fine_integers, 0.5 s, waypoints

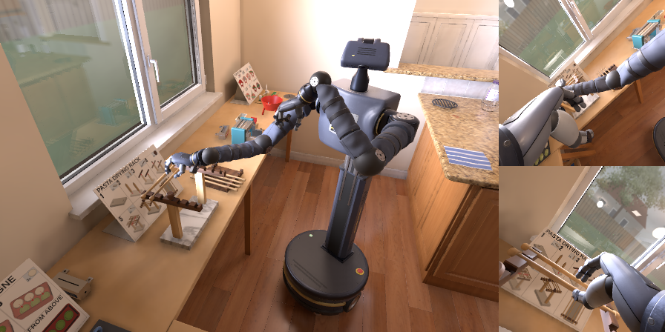R 753 -417 280, 28 -41 -87, 45 -74 50, 21, tips 15 29 125, 24 65 126, 7 65 125, -10 40 61, -22 40 54. L 394 -70 533, 0 0 -100, -36 93 0, 45, tips 15 -17 124, 24 -77 125, 6 -77 125, -10 -40 66, -21 -39 59. Base. Camera 1200 636 1059, -54 -63 -56, -76 65 0
75288,-41714,28015,25386,7219,2216,2109,1459,2873,12452,2351,6503,12565,678,6461,12538,-985,4003,6080,-2190,4018,5415,39353,-7010,53296,-5797,30852,-3,4540,1475,-1651,12442,2367,-7667,12534,614,-7714,12524,-971,-4001,6574,-2110,-3881,5932,0,0,0

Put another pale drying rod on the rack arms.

60514,-47344,34815,23190,14180,3121,2168,1462,2843,12454,2349,6522,12565,675,6459,12536,-978,3966,6518,-2091,3919,5975,39300,-7075,53309,-5798,30842,2,4552,1491,-1595,12442,2371,-7741,12611,618,-7720,12520,-974,-4005,6590,-2080,-3884,5932,-2,-1,-2
